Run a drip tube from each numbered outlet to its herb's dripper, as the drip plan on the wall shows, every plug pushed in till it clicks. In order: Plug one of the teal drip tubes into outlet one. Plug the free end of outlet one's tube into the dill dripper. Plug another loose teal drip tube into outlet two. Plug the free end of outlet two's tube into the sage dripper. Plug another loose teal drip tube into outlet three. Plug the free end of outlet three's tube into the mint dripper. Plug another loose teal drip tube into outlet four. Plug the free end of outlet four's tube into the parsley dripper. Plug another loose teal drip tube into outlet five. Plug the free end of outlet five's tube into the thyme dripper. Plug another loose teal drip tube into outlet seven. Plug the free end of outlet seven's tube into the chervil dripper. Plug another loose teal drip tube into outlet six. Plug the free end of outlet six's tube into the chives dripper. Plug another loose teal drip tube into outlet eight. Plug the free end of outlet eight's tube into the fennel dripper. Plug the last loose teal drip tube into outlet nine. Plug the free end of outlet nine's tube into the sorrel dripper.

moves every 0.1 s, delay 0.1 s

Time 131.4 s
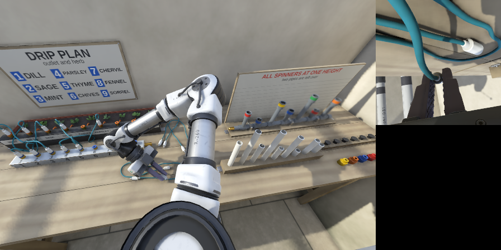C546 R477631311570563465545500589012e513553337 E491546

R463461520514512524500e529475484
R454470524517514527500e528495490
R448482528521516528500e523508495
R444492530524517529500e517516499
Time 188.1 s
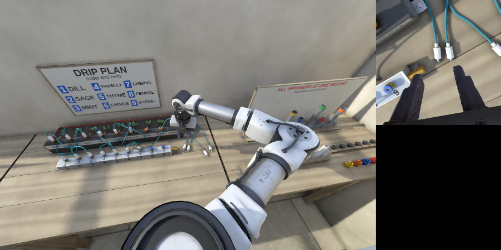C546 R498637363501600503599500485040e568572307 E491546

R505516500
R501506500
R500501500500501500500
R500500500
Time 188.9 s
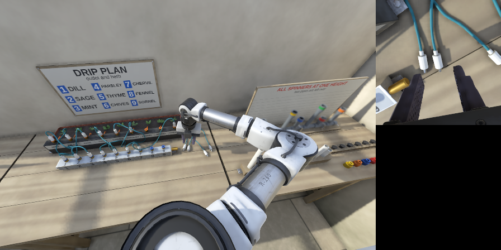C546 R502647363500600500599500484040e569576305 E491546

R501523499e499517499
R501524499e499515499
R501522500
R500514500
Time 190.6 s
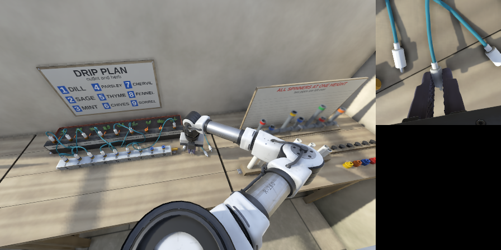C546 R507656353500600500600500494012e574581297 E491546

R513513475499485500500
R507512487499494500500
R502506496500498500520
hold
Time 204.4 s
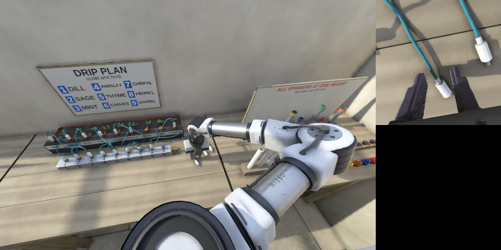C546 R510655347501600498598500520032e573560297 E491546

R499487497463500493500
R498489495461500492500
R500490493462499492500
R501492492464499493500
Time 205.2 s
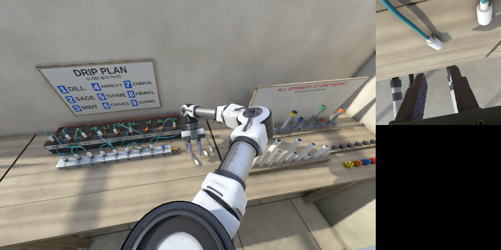C546 R512647341516559421598500520032e549571324 E491546

hold
hold
R502511500506495501500
R503522500511491503500
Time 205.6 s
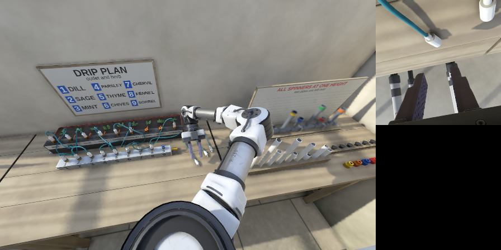C546 R512647341516557419598500520032e549571324 E491546

R502526500512491503500
R501524501510494503500
R501518501506496502500
R501512500
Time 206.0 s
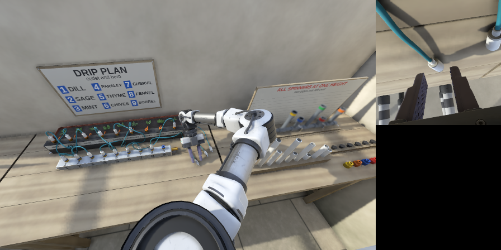C546 R513657341522569431595500531032e551572323 E491546

hold
hold
R500502500500501500468
hold
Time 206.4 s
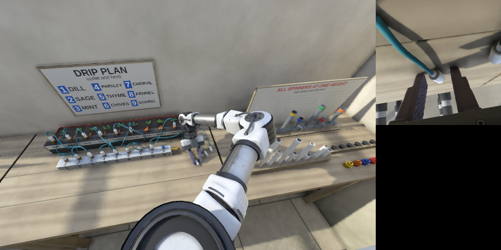C546 R513659341523571433595500532032e551574323 E491546

hold
hold
hold
hold
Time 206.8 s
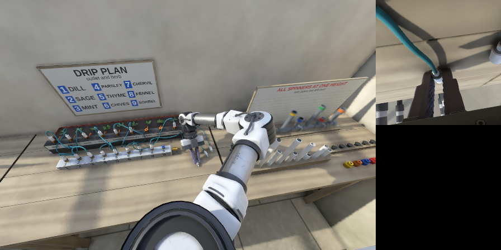C546 R513659341523570433595500532012e551574323 E491546

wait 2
R498488501502500500500
R495473503505500501500
R486460507512501504500
R477455512517502506500
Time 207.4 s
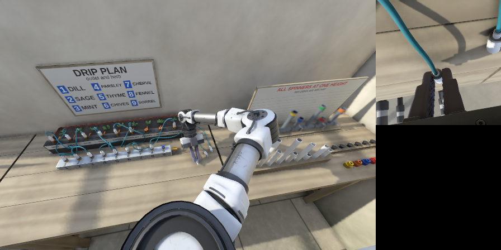C546 R512654341522573435595499532012e552569321 E491546

R470455516522503507500
R466457518525503508500
R461461521527503509500e505467485
R457467524530503509500
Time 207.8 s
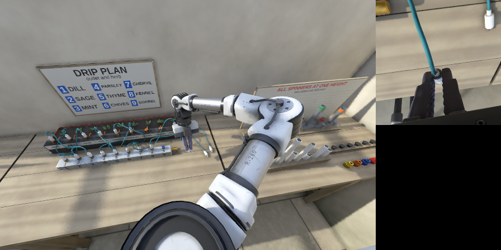C546 R500635348513591461596499529012e557555315 E491546

R452477527532504509500
R448485529533504509500e496495502
R446493531533503508500e491508512
R445499532533503508500e484508518
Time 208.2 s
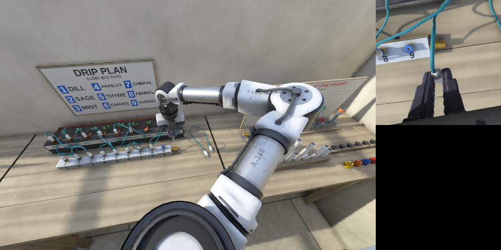C546 R480624359500600505597499523012e556546313 E491546

R445501532531503507500e473506524
R445501530529503506500
R446504529526503506500
R451508527523502505500
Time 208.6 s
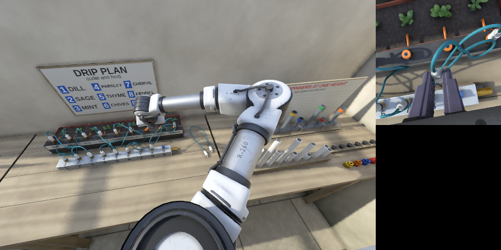C546 R456624372492587548598499519012e545549323 E491546

R470516518516502503500
R489523507509501501500
R499518502
R501507500501500500500
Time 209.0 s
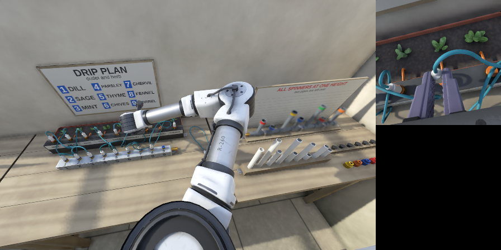C546 R443629380489573568599500517012e533556331 E491546

hold
hold
R501504501
R502506502
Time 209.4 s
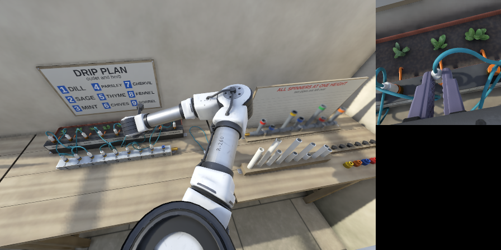C546 R443631380489572568599500517012e533557332 E491546

R502507502
R501508501
R500511500
R500515500
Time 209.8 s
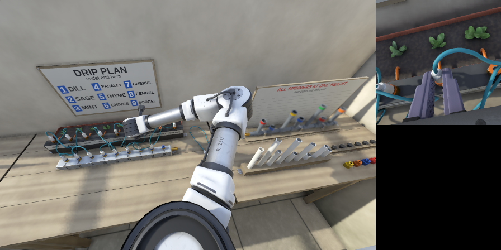C546 R443634380488572568599500517012e533559332 E491546

R500520500
R501523500
R501520501
R501519500
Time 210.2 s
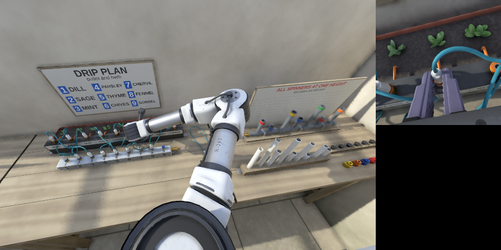C546 R443636381488570571599500517012e532562334 E491546

R501511500496500499500
R501502500e501499499
R501500500
hold
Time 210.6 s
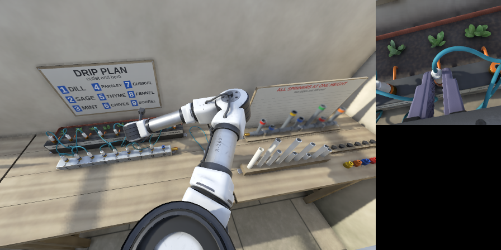C546 R443636380488570570599500517012e533561333 E491546

hold
R500500500499500500518
hold
hold
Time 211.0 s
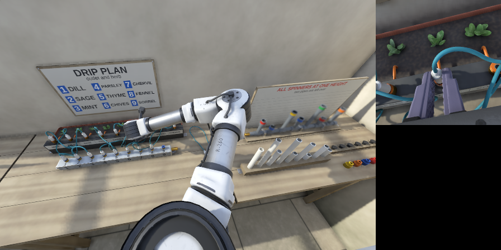C546 R443636380488572569599500517012e533561332 E491546

hold
hold
hold
R500500500
hold
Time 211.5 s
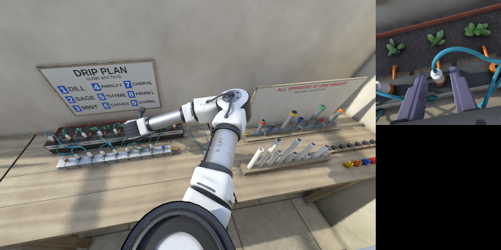C546 R443636380488572568599500517030e533561332 E491546

hold
R503489491
R508476482499500499500
R520467480492500498500
R533467482485499497528
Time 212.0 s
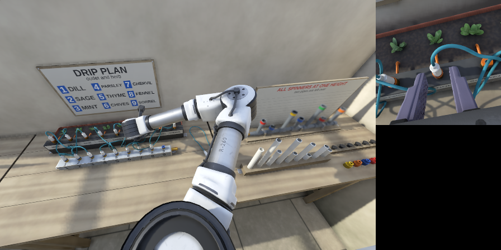C546 R446629375489573567599499517030e535557331 E491546

R547476483478499496500e540472466
R556487484473499495500e544498468
R560494485469498495500e539511473
R561499485467497494500e529508478
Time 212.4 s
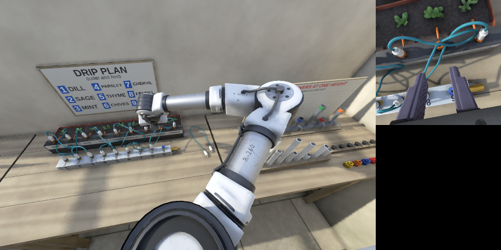C546 R463620369493589545598499518030e550547318 E491546

R561501485465497493500e518507486
R561504484464498493500e509509494
R560511485464498493500
R559518486465497492500e495508508
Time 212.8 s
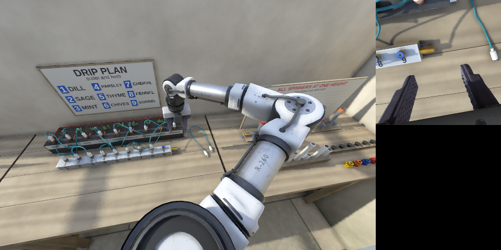C546 R492621362502600491598500522058e559551312 E491546

R555526487467497492500e491512513
R550532488470498492500
R546539489473498492500
R540541491477498493500e486529518
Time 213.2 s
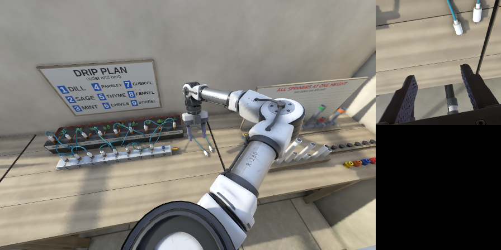C546 R514633356513584448597501525058e557558316 E491546

R528538494484499495500e488523513
R515530497491499497500
R507517498
R502506499499500499500
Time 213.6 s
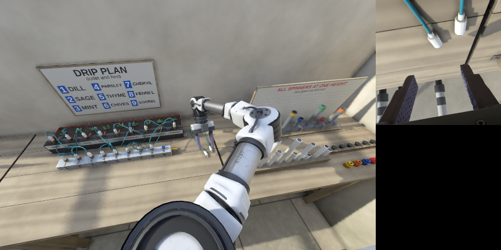C546 R525647354519571432596500527058e552568322 E491546

hold
hold
R500511501500500500474
R501522501
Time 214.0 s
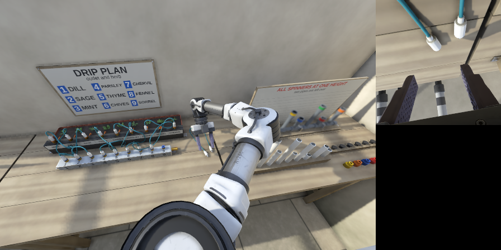C546 R525648354519570432596500526058e552569322 E491546

R501527500
R501524500
R500518500
R500511500
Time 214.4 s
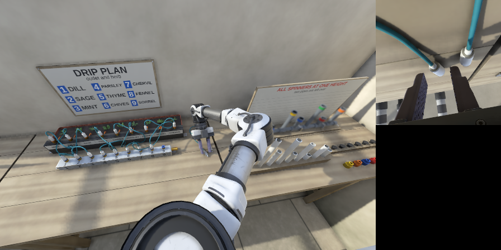C546 R525658354519570431596500526032e551576323 E491546

R500505500
hold
R500503500501501500468
hold
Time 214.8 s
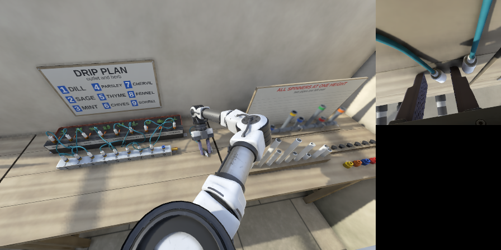C546 R525660354519570431596500526032e550577324 E491546

hold
R500503500500500500500
hold
hold
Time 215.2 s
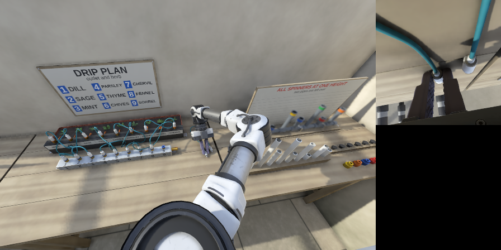C546 R525659354519570431597500526012e550577324 E491546

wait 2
R499488500504498501500
R495473500509496503500
R484460501518492506500
R473456501527488510500
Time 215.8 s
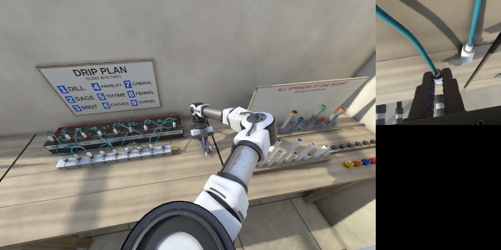C546 R524654354519575437596500529012e553572321 E491546

R463462503533485514500
R457472504534483518500
R452483505534483521500
R450491505533483523500
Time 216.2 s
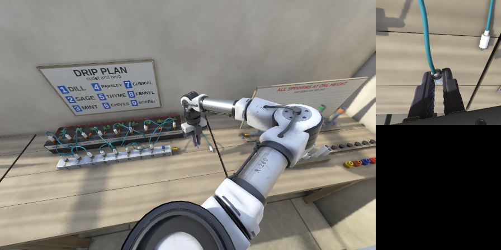C546 R510639356512597479587500549012e564557308 E491546

R449496505532483525500
R447499506530483527500
R442503506528483529500
R441507506525484529500
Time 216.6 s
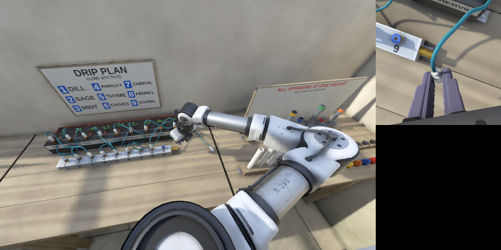C546 R488636358477594524572500569012e575565295 E491546

R455513505518488521500
R474518503510493512500e499532496
R489514501e498514500
R497506500501500502500e499504500
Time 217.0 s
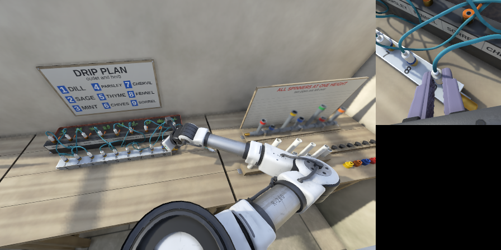C546 R469640359445573540558499581012e577586290 E491546

hold
hold
R499503501499500499500e498496505
R499505501e496492508
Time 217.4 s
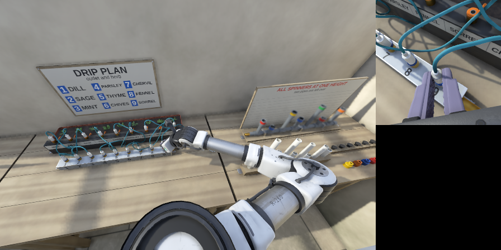C546 R468642359444572541558500581012e577587290 E491546

R499506501e498491506
R499507500e498492505
R500511500e498489506
R500515501500500499500e497490508
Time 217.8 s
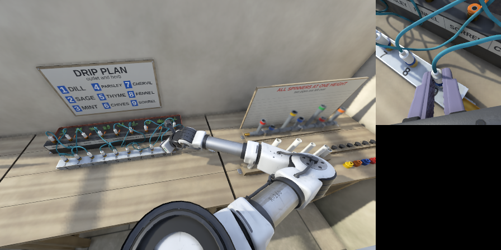C546 R467644359444573540558500581012e576583293 E491546

R500519501e495496509
R501523501e496502507
R501520501e496500507
R501518502e494494511
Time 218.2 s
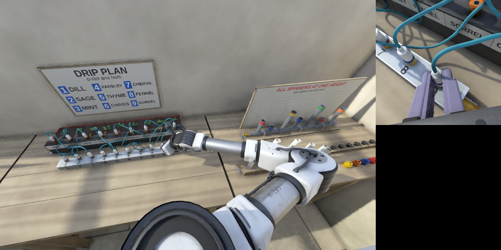C546 R467646360442570541558499582012e576580295 E491546

R501510502e493481514
R501501502e493471513
R500499502e493477511
hold
